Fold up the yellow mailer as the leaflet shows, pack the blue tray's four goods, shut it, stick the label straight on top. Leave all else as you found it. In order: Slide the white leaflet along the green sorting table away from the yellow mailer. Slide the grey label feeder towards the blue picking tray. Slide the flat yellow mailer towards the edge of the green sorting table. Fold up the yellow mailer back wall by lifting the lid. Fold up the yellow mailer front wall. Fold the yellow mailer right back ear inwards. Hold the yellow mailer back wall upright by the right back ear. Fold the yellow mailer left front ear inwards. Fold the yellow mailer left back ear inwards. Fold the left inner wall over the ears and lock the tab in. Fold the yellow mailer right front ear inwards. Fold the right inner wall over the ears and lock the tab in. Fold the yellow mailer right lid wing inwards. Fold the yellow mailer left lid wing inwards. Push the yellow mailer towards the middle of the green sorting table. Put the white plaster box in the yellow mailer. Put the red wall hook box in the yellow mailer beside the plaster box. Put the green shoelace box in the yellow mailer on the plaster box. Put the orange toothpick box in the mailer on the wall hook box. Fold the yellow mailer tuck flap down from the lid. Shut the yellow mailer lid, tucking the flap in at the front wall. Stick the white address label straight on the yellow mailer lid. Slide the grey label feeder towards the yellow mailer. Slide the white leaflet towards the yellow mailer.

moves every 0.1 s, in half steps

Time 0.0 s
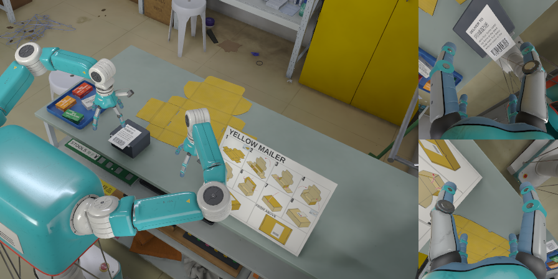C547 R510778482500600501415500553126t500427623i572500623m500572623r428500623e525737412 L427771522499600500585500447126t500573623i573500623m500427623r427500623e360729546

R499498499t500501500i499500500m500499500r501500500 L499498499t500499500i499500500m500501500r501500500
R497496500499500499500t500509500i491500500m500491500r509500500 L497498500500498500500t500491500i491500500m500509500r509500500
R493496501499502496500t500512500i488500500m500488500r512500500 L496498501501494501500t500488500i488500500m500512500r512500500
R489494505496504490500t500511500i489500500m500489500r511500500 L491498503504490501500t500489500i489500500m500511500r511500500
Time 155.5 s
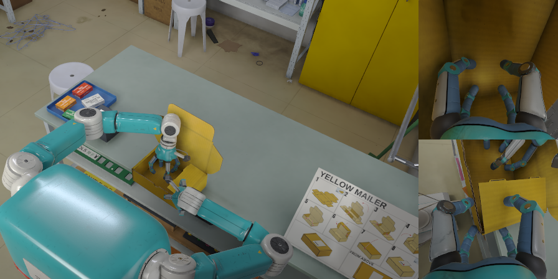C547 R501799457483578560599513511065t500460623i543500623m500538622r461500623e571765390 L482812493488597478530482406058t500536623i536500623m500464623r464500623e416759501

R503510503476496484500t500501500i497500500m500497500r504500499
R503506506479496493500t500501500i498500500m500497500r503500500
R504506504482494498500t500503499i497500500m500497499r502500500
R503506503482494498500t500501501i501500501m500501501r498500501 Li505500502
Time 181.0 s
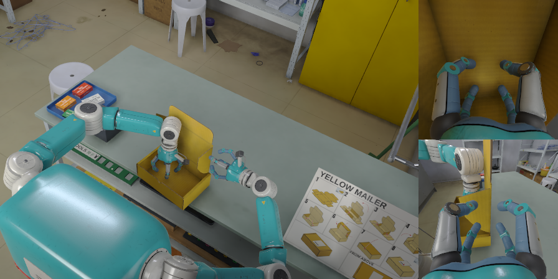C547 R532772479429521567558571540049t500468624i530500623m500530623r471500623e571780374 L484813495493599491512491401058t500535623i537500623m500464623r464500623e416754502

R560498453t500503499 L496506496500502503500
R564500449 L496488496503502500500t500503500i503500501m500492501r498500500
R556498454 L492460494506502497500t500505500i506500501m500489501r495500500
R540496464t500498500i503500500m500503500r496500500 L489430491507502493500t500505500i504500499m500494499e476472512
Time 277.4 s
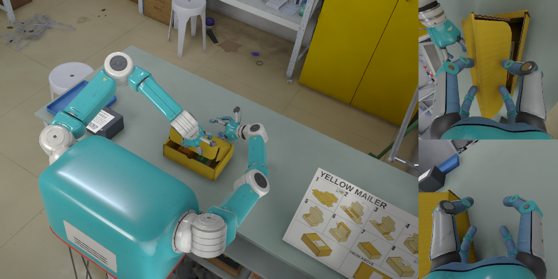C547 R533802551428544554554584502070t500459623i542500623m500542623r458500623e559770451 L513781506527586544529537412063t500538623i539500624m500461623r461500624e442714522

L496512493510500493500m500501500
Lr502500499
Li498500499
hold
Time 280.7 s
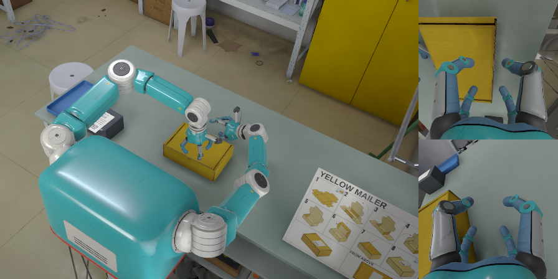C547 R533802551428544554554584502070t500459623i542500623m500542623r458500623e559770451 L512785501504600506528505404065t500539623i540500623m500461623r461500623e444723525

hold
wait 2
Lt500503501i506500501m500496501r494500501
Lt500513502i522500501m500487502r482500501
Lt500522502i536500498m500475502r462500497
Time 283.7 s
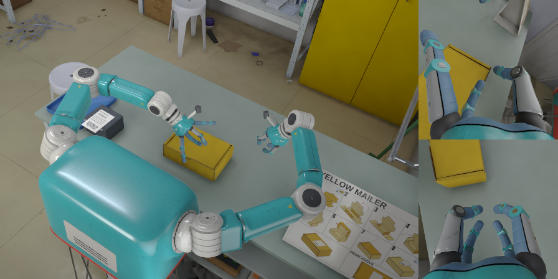C547 R576773504463588529593533516030t500478623i522500623m500522623r478500623e594742418 L516775501576559473540424449024t500520623i593500611m500482623r404500608e408744538

R500498497 L471498545485470481500t500499500i503500497m500501500
L467496549483470483500t500496498m500505498
L461496555485470484500t500490496i501500499m500511494r504500504
L457498559488468484500t500499501i503500497m500498501r500500499
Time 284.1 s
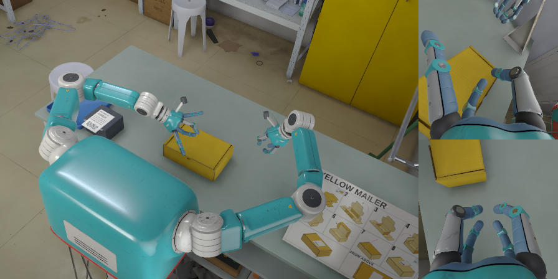C547 R576773504463588529593534516030t500478623i522500623m500522623r478500623e594742418 L509774512588546486540414468010t500514620i592500612m500491620r405500610e393751538

L454498559488468484500t500501500m500500501r500500499
L448498559488468484500t500503502i504500496m500492503r498500498
L441500557489466486500e430540471
L437502556490464487500t500500501m500496501e428538466
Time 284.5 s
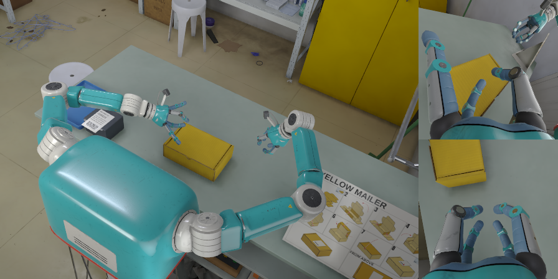C547 R576773504463588529593534516030t500478623i522500623m500522623r478500623e594742418 L499774524593537502537408483018t500517622i592500612m500485622r404500608e378760533

L430504554492464489500
L426508553492464489500
L420510553493464490500
L416510551494464491500e433544442
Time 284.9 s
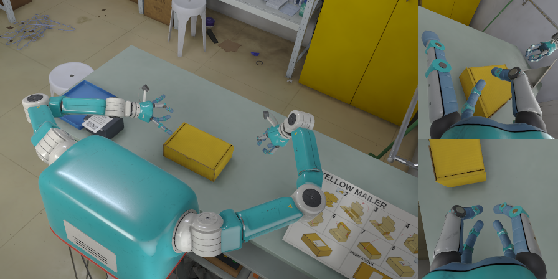C547 R576773504463588529593534516030t500478623i522500623m500522623r478500623e594742418 L483776536592530525532405498020t500517623i592500612m500483623r404500608e362768523

L412510550494464491500e439560431
L407514548494462494500e449574421
L406514550494462494500e459572417
L407514548496462493500e467564420
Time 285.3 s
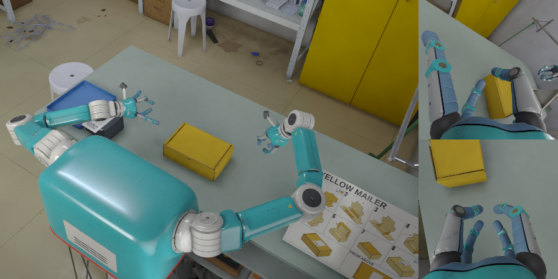C547 R576773504463588529593534516030t500478623i522500623m500522623r478500623e594742418 L461779550582527551524404512020t500517623i592500612m500483623r404500608e351781508

L424512540497468494500e480554433
L446508527497478497500e494546450
L470502515499488499500
hold
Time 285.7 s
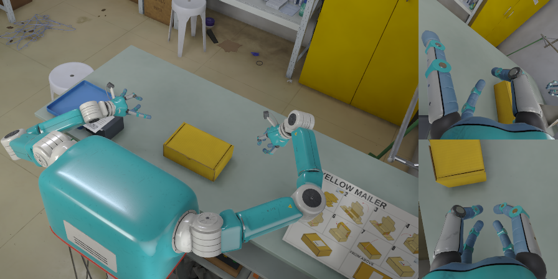C547 R576773504463588529593534516030t500478623i522500623m500522623r478500623e594742418 L451781555575526561520404516020t500517623i592500612m500483623r404500608e348789497

hold
hold
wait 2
B496500507
B487500521
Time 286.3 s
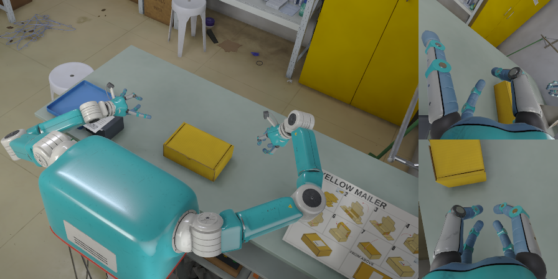C547 R576773505463588529593534516030t500478623i522500623m500522623r478500623e594742418 L451781555574526562520404517020t500517623i592500612m500483623r404500608e347790496

R494494497 L496496496 B478499540
R493492496 L493494493501498499500 B471500554
L496498499 B466501564
R501500501 B464502571
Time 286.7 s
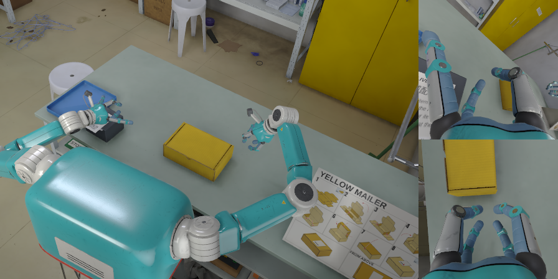C547 R559773507460588524590534527030t500478623i522500623m500522623r478500623e588742423 L430781542566526570518403519020t500517623i592500612m500483623r404500608e334790471

L497498500 B466503574
R500498500 B471504570
B479505564
B489506547
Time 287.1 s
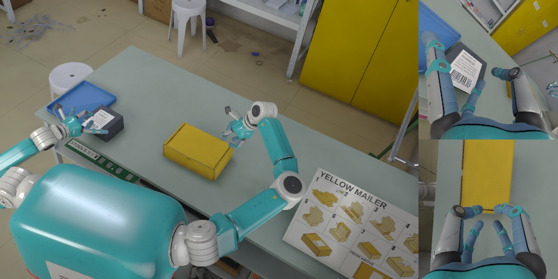C547 R540773509457588519586533539030t500478623i522500623m500522623r478500623e580742430 L407781526556526579515403521020t500517623i592500612m500483623r404500608e322790443

L503500503
R504500501
R506498497 L504496499
R502494493
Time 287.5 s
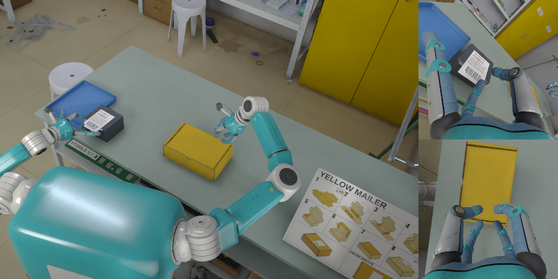C547 R535773512456588517584534543030t500478623i522500623m500522623r478500623e578742435 L401781523552526581514403522020t500517623i592500612m500483623r404500608e320790436

hold
hold
hold
hold
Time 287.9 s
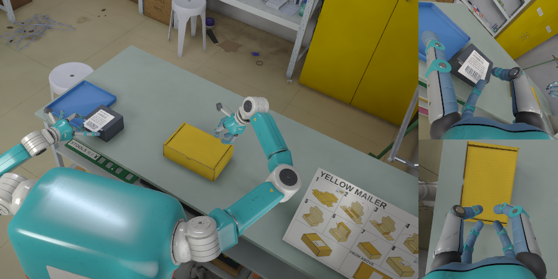C547 R535773512456588517584534543030t500478623i522500623m500522623r478500623e578742435 L401781523552526581514403522020t500517623i592500612m500483623r404500608e320790436

hold
R520500497499504499500 L499510499 B500500500
R542502498500508497500 L494526497e510524479
R571504493499512496500 L490544493e523544461
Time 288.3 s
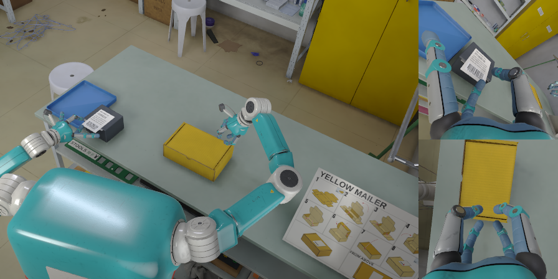C547 R539774511457589518585533541030t500478623i522500623m500522623r478500623e579742433 L400784522552526581514403522020t500517623i592500612m500483623r404500608e321792433

R591506496497516494500 L490558496e532550452
R581508497497514494500 L490552498e523536461
R557504495499510496500 L493536496e516524473
R528500498 L497516497e510514487
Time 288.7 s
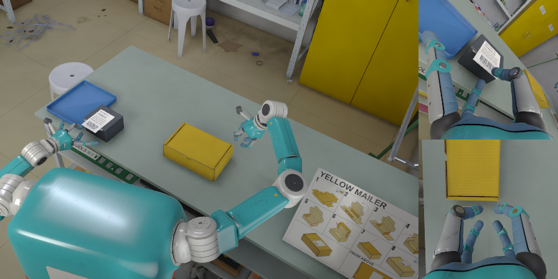C547 R555775511462590520590531532030t500478623i522500623m500522623r478500623e582741430 L399795522552526582514403521020t500517623i592500612m500483623r404500608e326801425

Le506506497
hold
hold
L507502513
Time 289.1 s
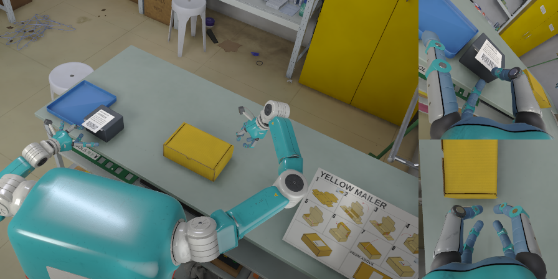C547 R557776511463591520590530531030t500478623i522500623m500522623r478500623e582741430 L399795522552526582514403521020t500517623i592500612m500483623r404500608e327801425

R500498497 L517508526t500497499i503500498m500505498r502500502
L521508533t500498500i504500496m500502500r500500501
L519504529t500497499i503500498m500504498r501500501
L515500524t500500501i503500498m500500501r500500499
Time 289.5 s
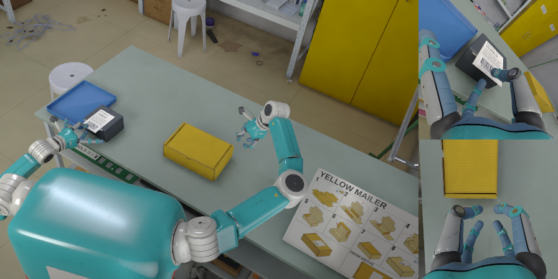C547 R557776511463591520590530531030t500478623i522500623m500522623r478500623e582741429 L402797528552525582514403521015t500515622i595500610m500486622r404500609e331804431

L514498520t500498499i500500501m500503499r501500500
L508498511t500501500i501500499m500498501r498500498
Lt500500501m500499501r498500498
Lt500501501i501500499r498500498
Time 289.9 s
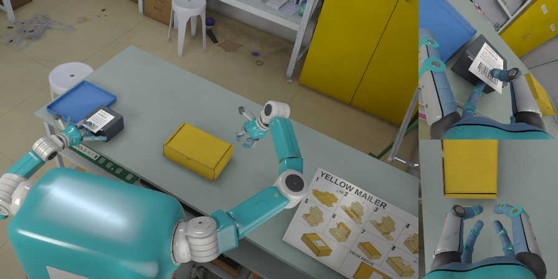C547 R557776511463591520590530531030t500478623i522500623m500522623r478500623e582741429 L405797531552526582514403521015t500514623i596500609m500486622r407500612e333804434

L499496499t500497501m500503501r496500497
Lt500495500m500505500
Lt500495500m500505500
Lt500494500m500506500
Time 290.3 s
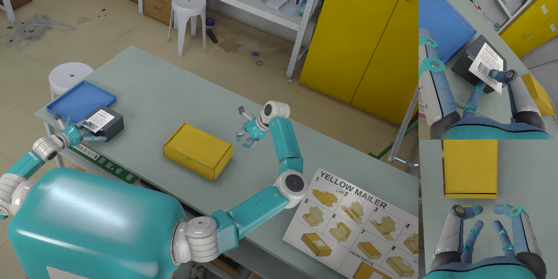C547 R557776511463591520590530531030t500478623i522500623m500522623r478500623e582741429 L404797531552526582514403521008t500510623i596500609m500489623r406500610e333804434

Lt500495500m500505500
Lt500495500m500506500
Lt500498499m500503499
Lt500496498i497500502m500506497r501500500
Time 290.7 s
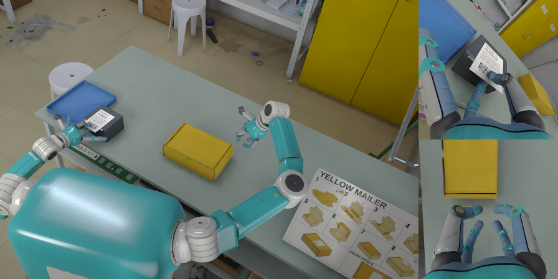C547 R557776511463591520590530531030t500478623i522500623m500522623r478500623e582741429 L404797531552526582514403521000t500506624i596500609m500494624r405500610e333804434

Li495500504m500506496r502500502
R499496499 L499498499t500495498i495500504m500507497r502500502
Lr501500501
Li496500503
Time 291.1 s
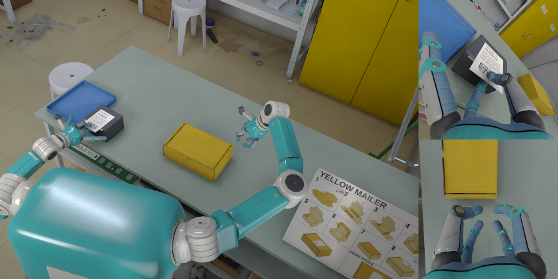C547 R557775511463591520590530531030t500478623i522500623m500522623r478500623e582741429 L404797531552525582514403521000t500505624i591500613m500494624r408500612e333804434

Li496500503r501500501
hold
hold
L500492500494500503500i498500501
